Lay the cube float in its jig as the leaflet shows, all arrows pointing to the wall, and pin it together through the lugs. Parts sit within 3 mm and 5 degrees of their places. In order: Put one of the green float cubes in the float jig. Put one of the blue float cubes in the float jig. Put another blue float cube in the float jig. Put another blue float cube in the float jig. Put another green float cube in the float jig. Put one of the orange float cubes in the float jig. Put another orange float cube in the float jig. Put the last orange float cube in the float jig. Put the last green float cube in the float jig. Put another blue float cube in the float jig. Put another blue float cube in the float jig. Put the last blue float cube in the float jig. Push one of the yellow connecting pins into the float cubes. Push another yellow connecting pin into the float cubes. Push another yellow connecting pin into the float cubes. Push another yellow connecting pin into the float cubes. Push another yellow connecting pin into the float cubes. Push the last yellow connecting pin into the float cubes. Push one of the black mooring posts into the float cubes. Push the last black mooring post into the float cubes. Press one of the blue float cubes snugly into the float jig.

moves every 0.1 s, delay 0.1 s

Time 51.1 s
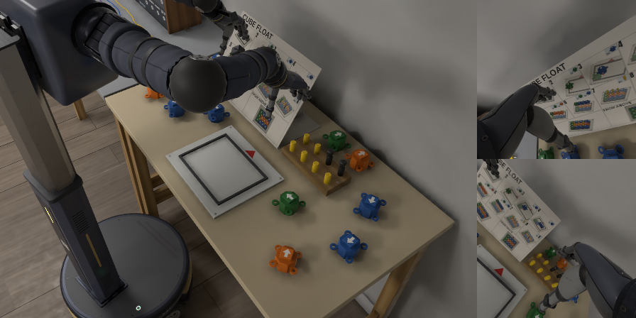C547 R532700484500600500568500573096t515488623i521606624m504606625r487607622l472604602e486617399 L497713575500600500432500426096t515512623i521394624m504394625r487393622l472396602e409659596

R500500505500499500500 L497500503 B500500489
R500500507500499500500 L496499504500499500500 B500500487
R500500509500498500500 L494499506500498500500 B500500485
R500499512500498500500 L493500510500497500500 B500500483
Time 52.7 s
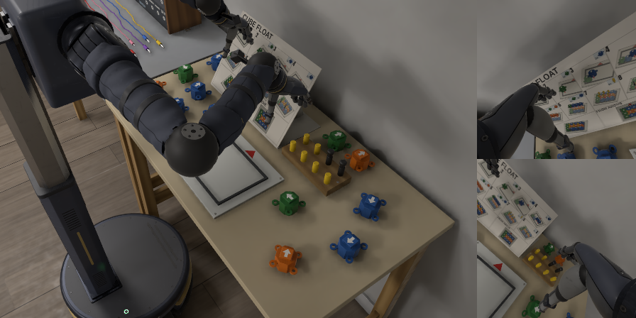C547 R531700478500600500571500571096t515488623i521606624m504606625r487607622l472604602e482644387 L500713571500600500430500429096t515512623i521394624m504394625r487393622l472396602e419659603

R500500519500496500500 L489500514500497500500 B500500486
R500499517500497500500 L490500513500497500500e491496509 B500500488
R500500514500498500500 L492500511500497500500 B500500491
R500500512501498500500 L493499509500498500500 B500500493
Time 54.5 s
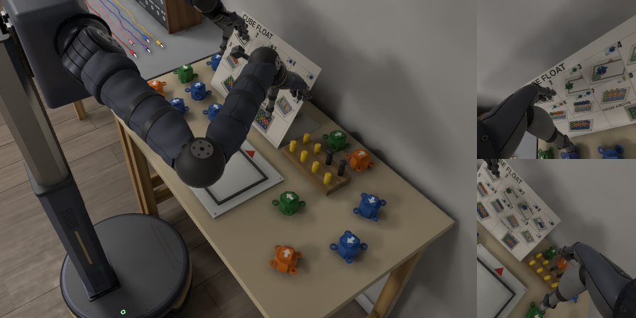C547 R531700484500600500568500573096t515488623i521606624m504606625r487607622l472604602e485657391 L497713575500600500432500427096t515512623i521394624m504394625r487393622l472396602e417659608

Ri495500500m501445471r501442481l505457504
Ri495500500m502450457r502439455l507437481
Rm502472461r502461450l505449456
Rm501491479l503477457
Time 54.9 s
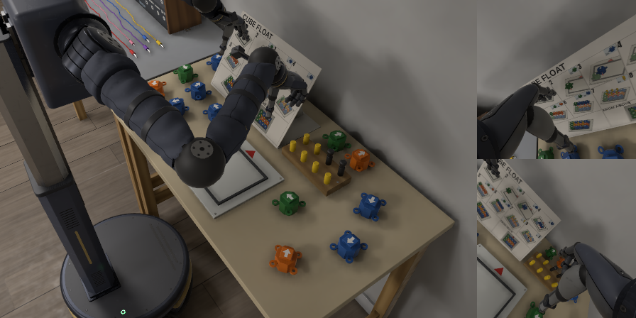C547 R531700483500600500568500573073t515488623i516605624m505547591r489544592l477549597e485657391 L497713575500600500432500427096t515512623i521394624m504394625r487393622l472396602e417659608

Rm501498492r501499488
Rm500500494l500501491
Rm500500496r501500498l500501497
Rr500501496l500500497 Li499500500m500504500
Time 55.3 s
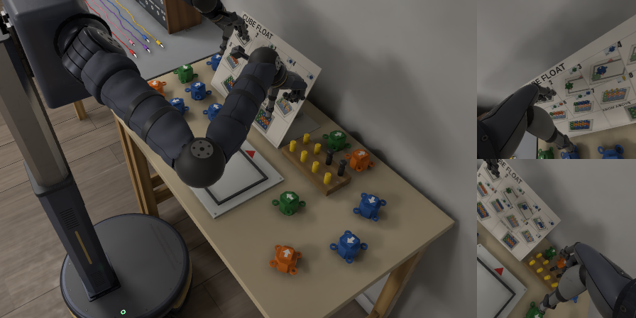C547 R531700483500600500568500573072t515488623i515605624m506543577r490540570l479539562e485657391 L497713575500600500432500427096t515512623i521394624m504394625r487393622l472396602e417659608

Li498500500m500524497r500516501l500505502
Li496500500m501551480r500544493l502529507
Rr500500499 Li495500500m502555456r502563465l506558492
Lm502535456r503549448l507559464
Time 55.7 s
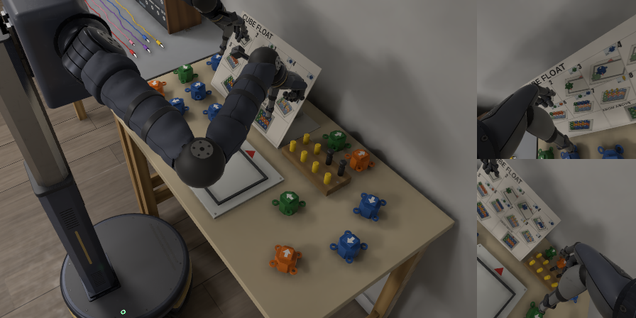C547 R531700483500600500568500573072t515488623i515605624m506543575r490540567l478539559e485657391 L497713575500600500432500427083t515512623i518395624m505433615r487424620l473413608e417659608

Lm501513473r502521456l505534455
Lr501504480l501508465
Lm500501495l500500488
Lr500500498l501500498
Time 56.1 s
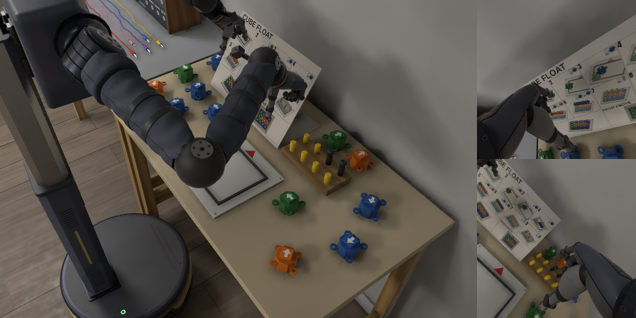C547 R531700483500600500568500573072t515488623i515605624m506543575r490540566l478539559e485657391 L497713575500600500432500427071t515512623i515396624m506456579r490460570l478461563e417659608

R500502499500498500500t500508502i500486502 L497502501t500492501i500508501r500499496l501500498
R500505498500496500500t500512502i500483502 L492505503500501500500t500488501i500512501r500499496l500499497
R501513494500488500500t500511501i500485501 L480513509500504500500t500487501i500511500
R502523488500476500500t500511500i500496500 L463523517500508500500t500487500l500500499
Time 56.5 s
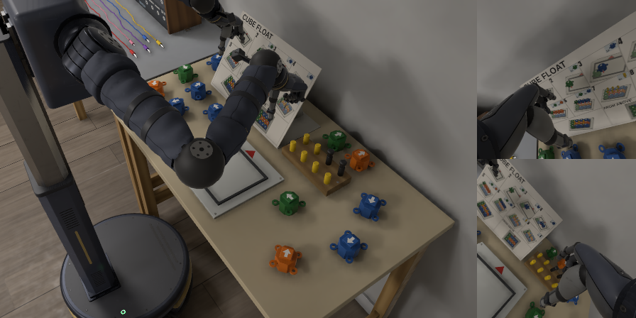C547 R532702483500600500564500577056t515497625i515591626m506543575r490540566l478539559e485657391 L494715576501600500431500428056t515503624i515407627m506456575r490460567l479461560e416659609

R503528484500469500500t500509500i500496500 L456529524500510500500t500494500i500506499
R503526484501466500500t500501500i500496500 L459529530500510500500t500494500e449502522
R504527483500464500500t500509500i501485499m500500498r500500498l500501499 L466529534500511500500t500495500i500506500m500500499r500500499e452497518
R506530481500461500500t500502500i500499500m500500499r500500499l501500500 L475531539500512500500t500488500i500510500m500500497r500500497l500500498
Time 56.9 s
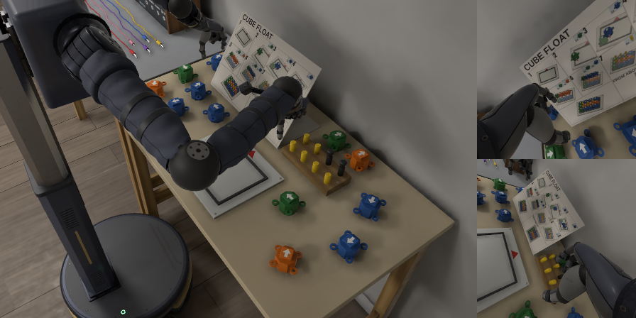C547 R533713476500600500522500598045t515504625i515585626m506543575r490540566l478539559e483656389 L477727587500600500421501438044t515494624i515414625m506456575r490460566l479461560e396662619

R506532479500459500500r500500501 L484533545500513501500t500497500i500504500m500501500r500500499l500500499
R505532480500458500500t500500499m500500501r500500501l500500501 L496533551499513500500t500502500i500498500r500500501l500500501
R505532480500458499500 L507533554499512500500l500500501
R505532480500457499500 L516532553500511500500e511501498
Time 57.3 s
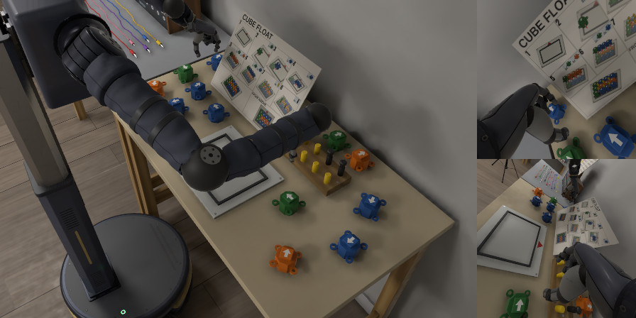C547 R535727467500600500461500592041t515508624i515585626m506543574r490540566l479539560e487666397 L472741607500600500411500455037t515490624i515417625m506457574r490460566l479461559e380661623

R506532480499457500500 L522529546500510499500e523500496
R506533479499457500500 L519519532500507499500m500499500
R505532479499458500500 L512509517
R504530481499462499500 L505503506
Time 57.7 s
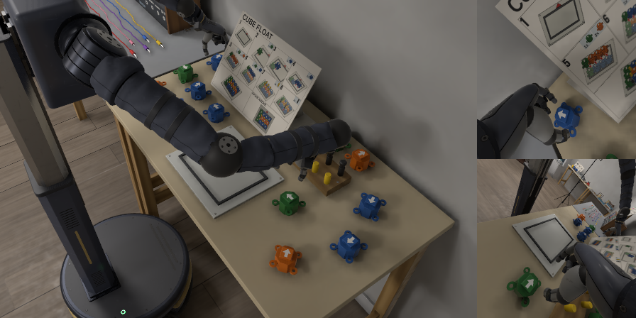C547 R537740459500600501418499557041t515509624i515585626m506544574r490540566l478539560e493674412 L478752624500600499406499466040t515492624i515415625m506457574r490460566l478461559e387661622

R503527484498467499500
R502519489498478499500
R502510494499488499500
R502505497499495499500
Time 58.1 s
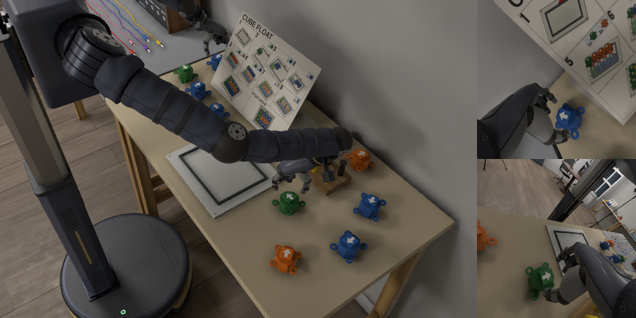C547 R538752452499600501401499513041t515509624i515585626m506544574r490540566l478539560e497677425 L479753626500600500406500467041t515492624i515415625m506456574r490460566l478461559e389662621

hold
hold
hold
hold
R500505500
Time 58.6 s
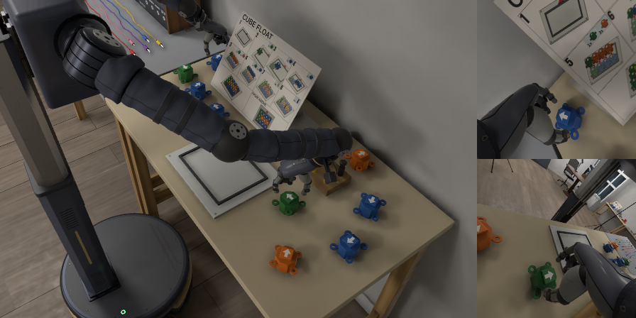C547 R539753452500600500400500510041t515509624i515585626m506544574r490540566l478539560e497677426 L480753625500600500406500467041t515492624i515415625m506456574r490460566l478461559e389662621

R500511499
R500516499
R500517500t500502501
R500515500t500507500i500496500m500500499r500500499l501500499
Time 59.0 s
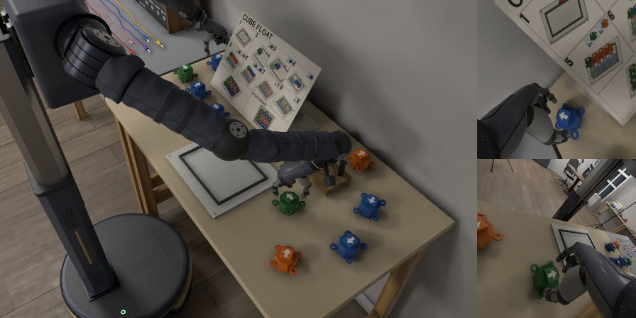C547 R539757452500600500401500510041t515509624i515585626m506544574r490540566l478539560e497679429 L480753625500600500406500467041t515492624i515415625m506456574r490460566l478461559e389662621

R500511500t500505500i500497500m500500501r499500500l501500500
R500506500t500504500i500496500m500500501r499500500
Rt500503500i500496500m500500501r500500501
R500501500t500498500i500496500
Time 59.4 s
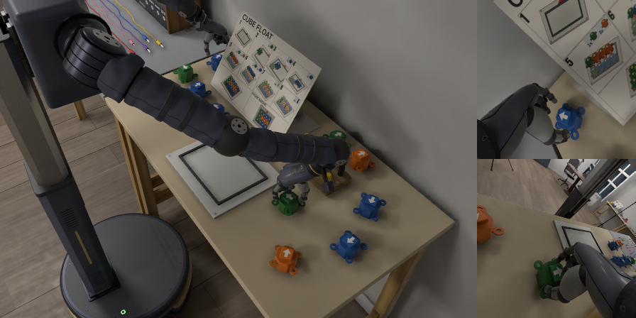C547 R539762452500600500401500510035t515514624i515582626m506543574r490540566l479539559e497681434 L480753626500600500406500467041t515492624i515415625m506456574r490460566l478461559e389662621

Rt500501500i500498500m500500499r501500500
Rt500506499i500494499m500500497r500500497l500500498
Rt500509499
R501499500t500510499i500493499m500500497r500500497l501500497
R500495500i501492500m500500497r500500497l501500497
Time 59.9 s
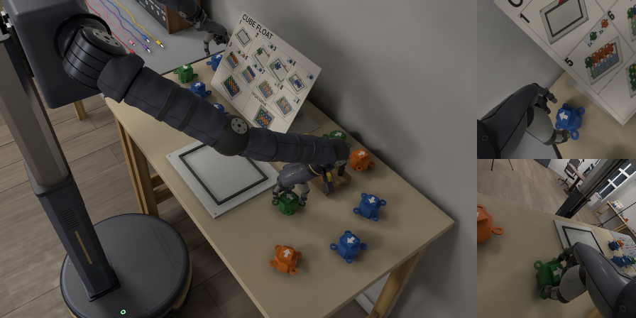C547 R539762452500600500400500510033t515514624i515580625m506544573r490540564l479539558e497681434 L480753625500600500406500467041t515492624i515415625m506456574r490460566l478461559e389662621

R499488500m500500497r500500497
R498476500m500500497r500500497l500500498
R495466503500503500500m500500497r500500497l500500498e499486470
R485465509500510500500
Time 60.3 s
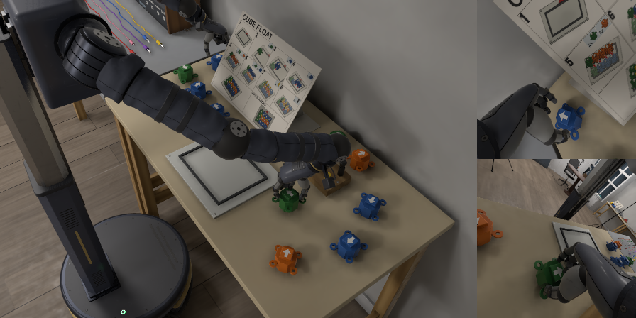C547 R539757452500600500400500510032t515515624i515580626m506544569r490540561l479539555e497679429 L480753626500600500406500467041t515492624i515415625m506456574r490460566l478461559e389662621

R473471516500517500500m500500497r500501497l500501498
R461483523501524500500
R454493529501530500500
R450498532501533501500m500501498r499501499l500501499
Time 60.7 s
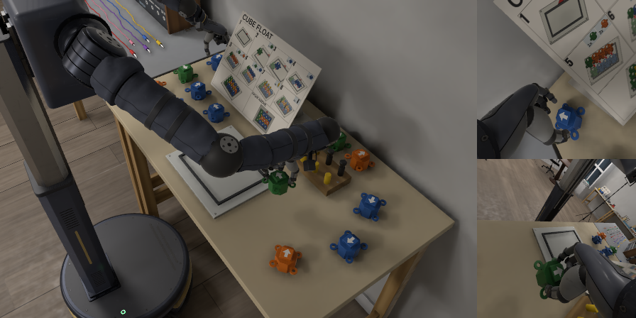C547 R528745459501600499406502533032t515515624i515580626m506544566r490541558l479540553e492675411 L480753625500600500406500467041t515492624i515415625m506456574r490460566l478461559e389662621

R449499532501534501500e478491465
R448500532501534501500e481487469
R449500532501534501500t501508500r500501499
R451501532501532500500
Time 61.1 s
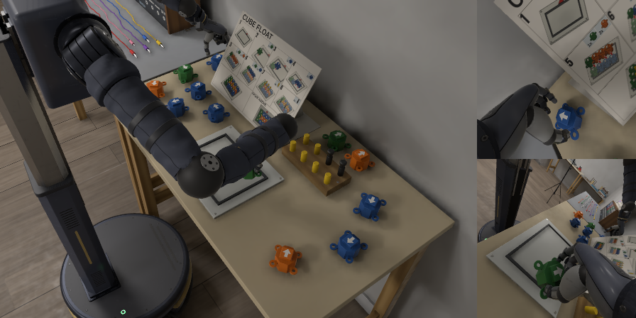C547 R509744470501600498428502570033t515515624i515580626m506545564r490541557l478541552e483672396 L480753625500600500406500467041t515492624i515415625m506456574r490460566l478461559e389662621

R452501530501531500500
R454500529502530500500e485509492
R455500529502528500500e477527496
R457500528501527500500e472538502
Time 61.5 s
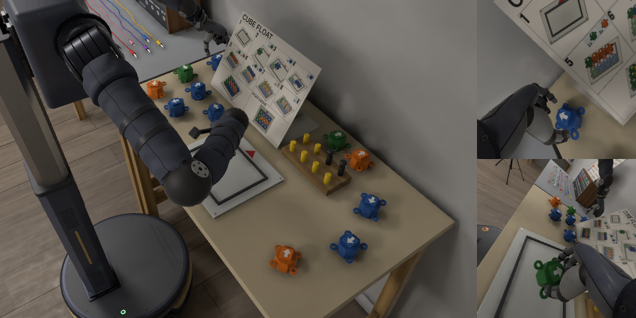C547 R485745485500600498474502596033t515515625i515580626m506545564r490542557l478541552e477672390 L480753625500600500406500467041t515492624i515415625m506456574r490460566l478461559e389662621

R460499526501526500500e467543507
R469499521501522499500e468539509
R482499513501514499500
R492499506500507500500
